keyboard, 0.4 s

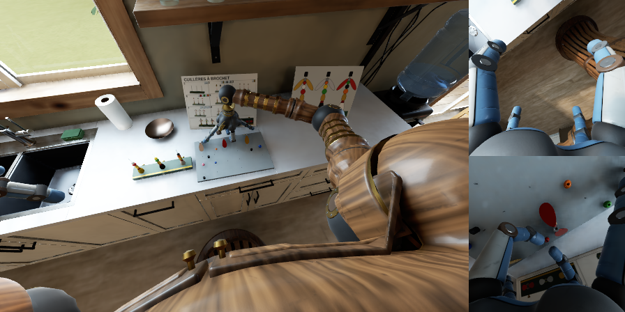R -28 717 600, 0 100 0, -34 0 94, 20, tips 0 -20 163, 146 0 157, 0 20 163, -146 0 157. L -411 265 40, 0 100 0, 90 0 44, 195, tips 0 110 179, 110 0 179, 0 -110 179, -110 0 179. Base. Camera 749, 0 84 54, 100 0 0

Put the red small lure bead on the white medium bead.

R> f20
